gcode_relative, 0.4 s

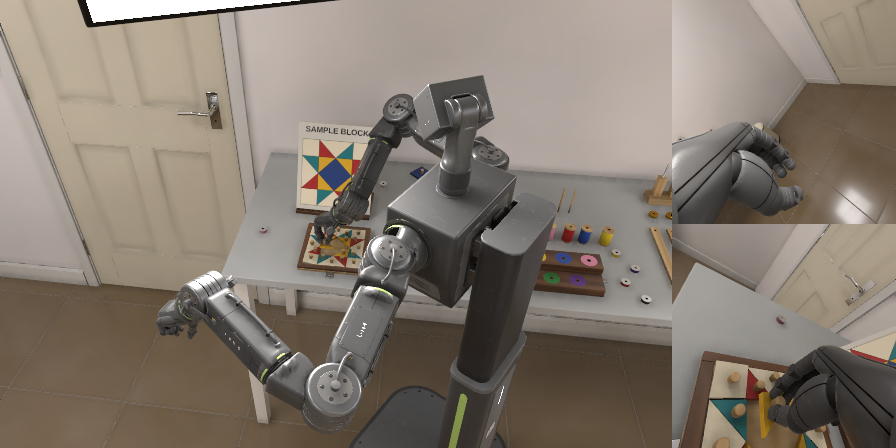R 448 -38 59, 0 0 -100, 100 -9 0, 5, tips 12 30 105, 20 47 106, 5 47 105, -9 35 49, -18 35 44. L 360 520 247, 1 0 -100, -98 -21 -1, 17, tips 13 -25 104, 20 -54 105, 5 -54 105, -8 -33 56, -18 -33 50. Base. Camera -379 920 1200, 48 -59 -65, -78 -63 -1

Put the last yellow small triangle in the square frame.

T1 G91 G1 X-0.1 Y-0.6 Z-11.0 A-0.3 B-0.4 C-0.5 S0.0
